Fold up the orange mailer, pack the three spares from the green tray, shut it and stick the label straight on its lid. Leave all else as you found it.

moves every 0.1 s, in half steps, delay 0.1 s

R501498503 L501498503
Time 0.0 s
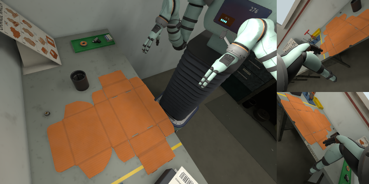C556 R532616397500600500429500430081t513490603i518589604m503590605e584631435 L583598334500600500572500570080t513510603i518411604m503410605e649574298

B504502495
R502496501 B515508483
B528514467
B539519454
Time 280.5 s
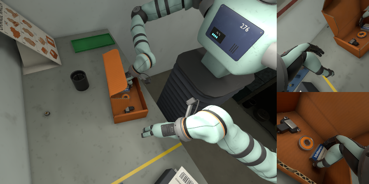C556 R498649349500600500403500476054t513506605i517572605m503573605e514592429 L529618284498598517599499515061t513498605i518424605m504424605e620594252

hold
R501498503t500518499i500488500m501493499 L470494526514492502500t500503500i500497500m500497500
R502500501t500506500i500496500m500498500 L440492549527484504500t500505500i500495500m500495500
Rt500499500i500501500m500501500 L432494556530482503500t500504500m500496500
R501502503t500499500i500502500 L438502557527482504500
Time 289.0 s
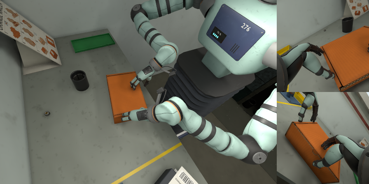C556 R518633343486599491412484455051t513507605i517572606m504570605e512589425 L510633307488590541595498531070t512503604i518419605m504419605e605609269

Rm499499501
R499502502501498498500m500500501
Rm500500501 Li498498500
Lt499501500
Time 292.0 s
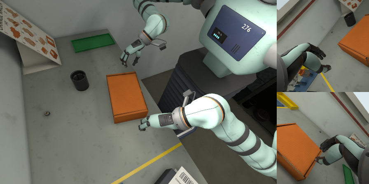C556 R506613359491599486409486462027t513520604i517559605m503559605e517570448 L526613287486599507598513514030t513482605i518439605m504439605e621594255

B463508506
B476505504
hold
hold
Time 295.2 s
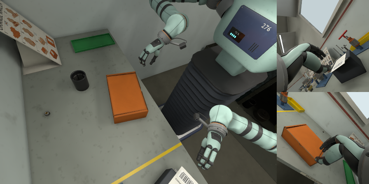C556 R524611362490598486409485460027t513520604i517559605m503559605e531570450 L568625261457558431531581549030t513482605i518439605m504439605e662613271

L489536482487500509500
L486516478
L485504475499500502500
L486500474
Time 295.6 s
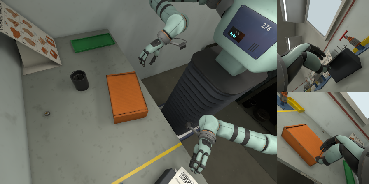C556 R524611362490598486409485460027t513520604i517559605m503559605e531570450 L565634257453547425525588540030t513482605i518439605m504439605e659615273

L486500474
L487498476
L493496488
L499496497
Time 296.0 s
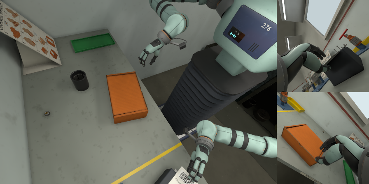C556 R524611362490598486409485460027t513520604i517559605m503559605e531570450 L562634251453547425525589539030t513482605i518439605m504439605e657613271

hold
hold
Lt500494500i500504500m500505500
hold
Lt500494500i500504500m500505500
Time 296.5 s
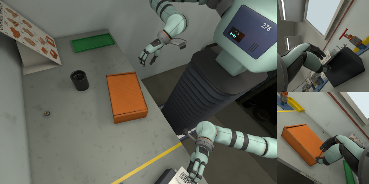C556 R524611362490598486409485460027t513520604i517559605m503559605e531570450 L561634250453547425525588540028t513481605i518440605m504440605e656613271

Lt500495500i500504500m500505500
Lt500496500i500504500m500505500
Lt500496500i500504500m500505500
Lt500495500i500504500m500505500
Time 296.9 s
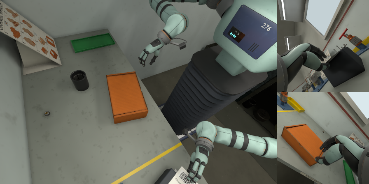C556 R524611362490598486409485460027t513520604i517559605m503559605e531570450 L561634250453547425525588540015t513474605i518445605m504447605e656613271

Lt500495500i500504500m500505500
Lt500495500i500504500m500505500
Lt500495500i500505500m500505500
Lt500495500i500505500m500505500
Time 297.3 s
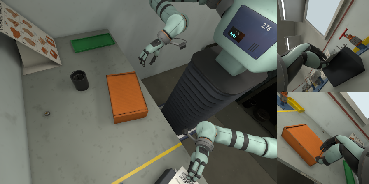C556 R524611362490598486409485460027t513520604i517559605m503559605e531570450 L561634250453547425525588540004t513469605i518450605m504453605e656613271

Lt500497500i500505500m500501500
Lt500499499i500505500
Lt500494498i500502499m500504498
Lt501490497i500504498m500505498
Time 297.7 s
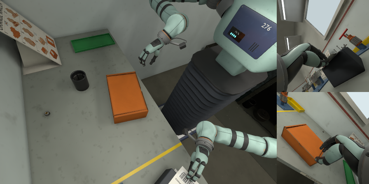C556 R524611362490598486409485460027t513520604i517559605m503559605e531570450 L561634250453547425525588540000t513467605i518455606m504454606e657613271

Lt501486495i499505497m500506497
L503492499
L503480499500502500500
L504464502501502498500t501489496e503484484
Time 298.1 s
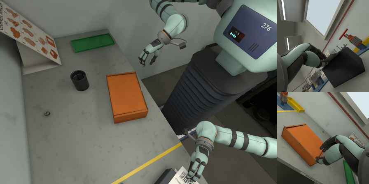C556 R524611362490598486409485460027t513520604i517559605m503559605e531570450 L561634250453547425525588540000t513465605i518455605m503455606e657613271

L505450504i500507497e502482481
L505440504503500499500e504484482
L503436504e503484484
L503434504503500499500e500482485
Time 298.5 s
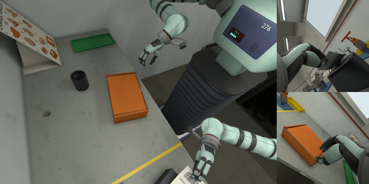C556 R524611362490598486409485460027t513520604i517559605m503559605e531570450 L562624251453548426526588541000t513464604i518455605m503456605e658609267

L503432504e498482486
L503448504501500498500
L502474501
hold
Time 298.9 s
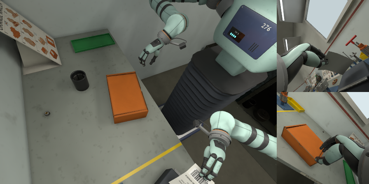C556 R524611362490598486409485460027t513520604i517559605m503559605e531570450 L562612251453550427527587542000t513464604i518455605m503456605e658606264

hold
hold
R488498501502490501500 L472484540513508491500
R474500499504478500500 L442472577527518480500e438506511
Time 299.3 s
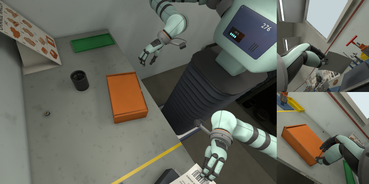C556 R524611362490598486409485460027t513520604i517559605m503559605e531570450 L562610251453550427528586542000t513464604i518455605m503456605e658605264

R467500500504474500500 L432466590529522476500e421504514
R467498500503474499500 L432468590529524476500e415506522
R470498499503474499500 L434474590523524480500e413506530
R470498497504474500500 L435480591514522484500e414502537
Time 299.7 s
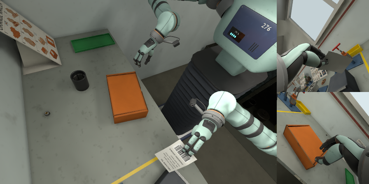C556 R518612361493599488418487444027t513520604i517559605m503559605e532568454 L548605269454572447548570553000t513464604i518455605m503456605e642607267

R471498495504474500500 L437488592503520488500e417498541
R470498497503474499500 L436496594495518491500e423494541
R470498499503474499500 L436500594494518495500e427488543
R470498499504476502500 L438500595491518496500e431484543
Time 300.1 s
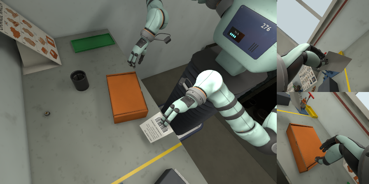C556 R511612360496599490431490428027t513520604i517559605m503559605e532565456 L533604290455578457563562547000t513464604i518455605m503456605e623607277

R470500497504476502500 L438500595491518496500e432480546
R471500495504474500500 L436500594491520496500e433476548
R471498495504474500500 L437500592491520496500e437470550
R471496495504474500500 L439502593493518497500e441466552
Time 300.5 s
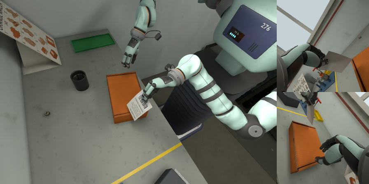C556 R503613360498600493446492416027t513520604i517559605m503559605e532563455 L518604312453577457571562533000t513464604i518455605m503456605e608603288

R471498495504474500500 L440502591493518497500e443462555
R470500497504474502500 L442504587493518497500e449460558
R471498495504474502500 L456512575493516497500e461468550
R471496495504476500500 L473520558495514497500
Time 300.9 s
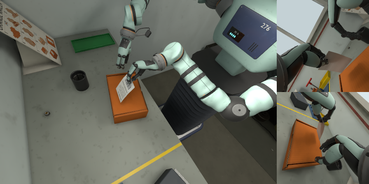C556 R497613359499600495462495408027t513520604i517559605m503559605e530563451 L505605330450576458576561521000t513464604i518455605m503456605e595595301

R472498494504476500500 L495530535
R472498494504474502500 L513536515
R471498495504474502500 L524538505502502501500
R473498496504476500500 L527534504
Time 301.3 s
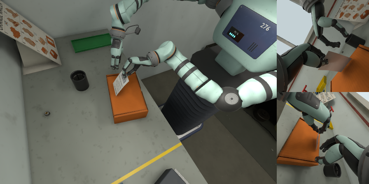C556 R490614358500600498481498402027t513520604i517559605m503559605e529565444 L500611342449576459579560513000t513464604i518455605m503456605e593595307

R486498498502486501500 L517520501t500489496m501504498
hold
R504496500502500501500
R504496500
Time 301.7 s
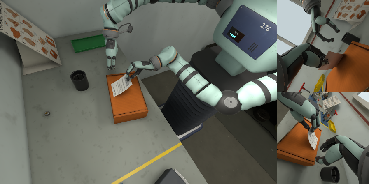C556 R485614358500600499495499400027t513520604i517559605m503559605e528567439 L504617342448576460579560513000t513464604i518455605m504456605e595599307

hold
hold
hold
L504498497
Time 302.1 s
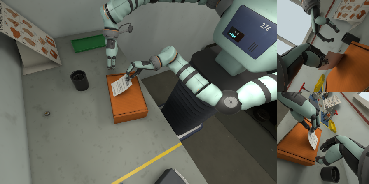C556 R485614358500600500495500400027t513520604i517559605m503559605e528567439 L504617343448576460579560513000t513464604i518455605m504456605e595599307

R504496497 L504496495
L504496497
hold
R504496500
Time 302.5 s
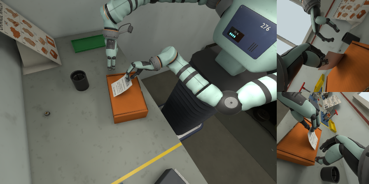C556 R485614357500600500495500400027t513520604i517559605m503559605e528567439 L504617342448576460579560513000t513464604i518455605m504456605e596599306

hold
R507502490 L504498500
R512514470 L507502499500502500500
R515520458 L508504497500504500500
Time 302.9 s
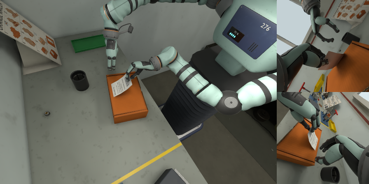C556 R485614357500600500495500400027t513520604i517559605m503559605e528567438 L504617342448576460579560513000t513464604i518455605m504456605e596599306

R517522455 L510506498500504500500
R517522455499500502500 L511512501e502500496
R518522457 L516524503e505504498
R517522459 L518532504
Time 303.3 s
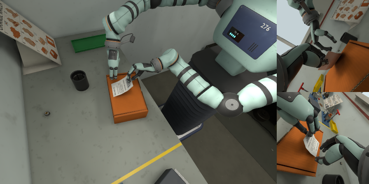C556 R488620347500600500495500400027t513520604i517559605m503559605e528570431 L505620342448576461579560511000t513464604i518455605m504456605e597600305

R518522457 L514534502
R513516467 L511528501
R508506484
R504498495 L503500499
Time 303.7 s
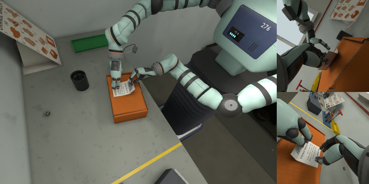C556 R491625339500600500495500400027t513520604i517559605m503559605e528573423 L508627343448576461579560511000t513464604i518455605m504456605e599603305

hold
hold
hold
R503514499 Lt499492497i499505498m500502499
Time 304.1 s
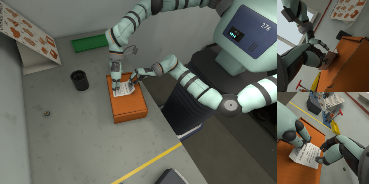C556 R491626338500600500495500400027t513520604i517559605m503559605e528573423 L508628343448576461579560511000t513464604i518455605m504456605e599603306

R503530499 Lt500497499i500502499m500501499
R502536501 Lt500501500i500499500m500499500
R503534499 Lt500502500i500499500m500499500
R504518500 Lt500502500i500498500m500498500
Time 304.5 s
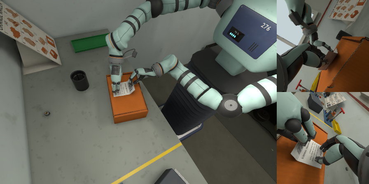C556 R491632338500600500495500400027t513520604i517559605m503559605e529577422 L508628343448576461579560511000t513465605i518455605m504455605e599603306

Lt500503500i500497500m500497500
Lt500507500i500494500m500494500
Rt500501501 Lt499514499i500489500m500489500
Ri501501501 Lt499517499i500490500m500489500
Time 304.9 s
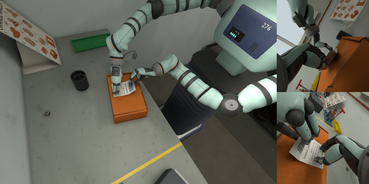C556 R491632338499600499495499400027t512519604i517558605m503559605e530577422 L508628343447576461579560511004t514468604i518451605m504452605e599603306

L504496500t499515499
L526496506t499506500
Ri501501500m501500501 L549494509t500498500
L556490502501500498500t500496501i500500501m499500500
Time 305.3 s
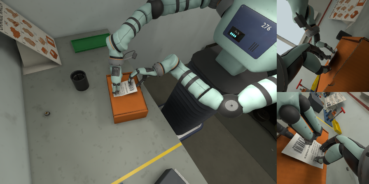C556 R491632338500600499494499400026t513520605i517558606m503559605e530577421 L509627343448576461579560511030t513484604i518442605m504442605e600604305

L557486491504500497500e529520471
Ri500501500 L555478468509502495500e534514452
Rt500501500 L552470445514502493500t500499500e541510435
Ri500501500m500501501 L550466431518502491500e546504429
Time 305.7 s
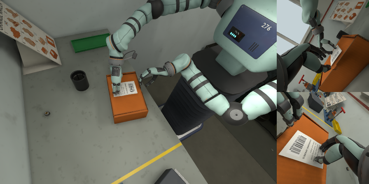C556 R491632338499600500494500400026t513520605i518559605m504559605e529577421 L523625342449578465581558512027t513481604i518441606m503441605e607609298

Rt500501499 L551464424520502490500e551498429
L551464424520500490500e554492428
R504510502t500501499 L551464424519500491500e554486431
R504490502 L551462424518502491500e559480430
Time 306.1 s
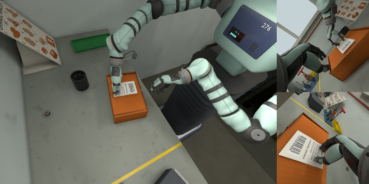C556 R491632338499600500495500400026t513519604i518559605m504558605e530577421 L535618326454586478585550519026t513480604i518442606m503441605e619609282

R507472503t500501500m499502501 L548464430518502491500e556476438
R523466507e492476523 L531476457511500494500
R543478511t500499500m500500499e494480532 L513488486
R544496514i500499500
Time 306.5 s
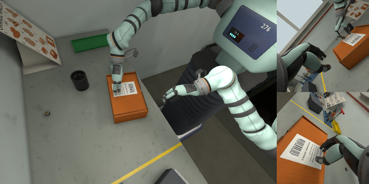C556 R492629338499600500495500400026t513520604i518559605m503560606e528574425 L543612314459590489588543523026t513480604i518442606m503441605e630605270

R536512512
R521522507
R508528502
R503518499
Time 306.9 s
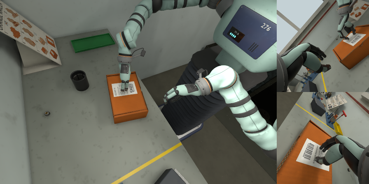C556 R500631341499600500495500400027t513520604i518559605m504559605e528575430 L544611313459591489588542523026t513480604i518442606m503441605e630605270

R503502499
R502484501
R505466503t501507499i499496499m500499500
R525466507t501513497i499492498m500496499
